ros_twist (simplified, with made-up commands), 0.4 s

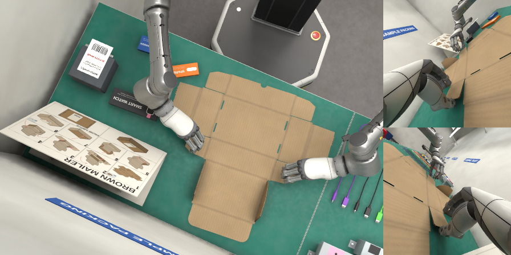R 651 -163 34, 34 35 -87, 28 85 45, 37, tips 14 21 135, 25 74 135, 6 74 135, -11 74 131. L 641 174 33, 35 -33 -87, -33 83 -45, 37, tips 14 -21 135, 25 -74 135, 6 -74 135, -11 -74 131. Base. Camera 788 -110 1414, -13 -5 -99, -34 94 0

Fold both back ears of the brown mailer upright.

right_twist: {linear: {x: -0.003, y: 0.039, z: 0.082}, angular: {x: 0.09, y: -0.02, z: 0.00}}
right_gripper: {position: 0.026}
right_thumb: {thumb_x: 0.002, thumb_y: 0.010, thumb_z: -0.002}
right_index: {index_x: 0.000, index_y: 0.000, index_z: 0.000}
right_middle: {middle_x: 0.000, middle_y: 0.000, middle_z: 0.000}
right_ring: {ring_x: 0.000, ring_y: 0.000, ring_z: 0.000}
left_twist: {linear: {x: 0.002, y: -0.040, z: 0.083}, angular: {x: -0.08, y: -0.04, z: 0.01}}
left_gripper: {position: 0.025}
left_thumb: {thumb_x: 0.001, thumb_y: -0.013, thumb_z: -0.003}
left_index: {index_x: 0.000, index_y: 0.000, index_z: 0.000}
left_middle: {middle_x: 0.000, middle_y: 0.000, middle_z: 0.000}
left_ring: {ring_x: 0.000, ring_y: 0.000, ring_z: 0.000}
cmd_vel: {linear: {x: 0.000, y: 0.000}, angular: {z: 0.000}}
